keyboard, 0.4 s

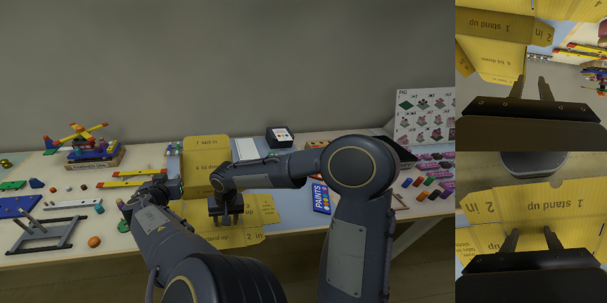R -7 599 369, 0 100 0, -99 0 -12, 54. L -188 461 445, 0 42 91, -100 8 -4, 30. Base. Camera 614, 0 62 79, 100 0 0

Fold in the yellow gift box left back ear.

R> d1 r19 w35 L> a27 f18 w31 k12 e5 l10 x30
